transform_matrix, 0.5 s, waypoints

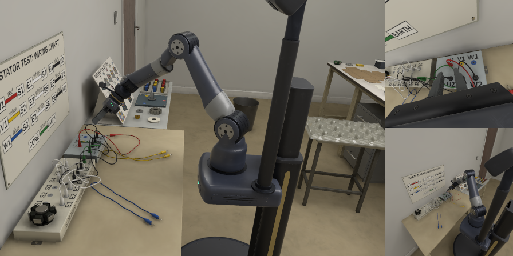R 635 -181 151, 63 31 -71, 24 -95 -21, 26. Base. Camera 274 1225 794, -4 -91 -42, -100 2 7
matrix: 0.738 0.236 0.633 0.635 0.034 -0.949 0.314 -0.181 0.674 -0.210 -0.708 0.151; gripper: 0.026
base: 0.000 0.000 0.000

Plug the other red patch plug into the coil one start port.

matrix: 0.704 -0.308 0.641 0.608 -0.598 -0.744 0.300 -0.229 0.384 -0.594 -0.707 0.162
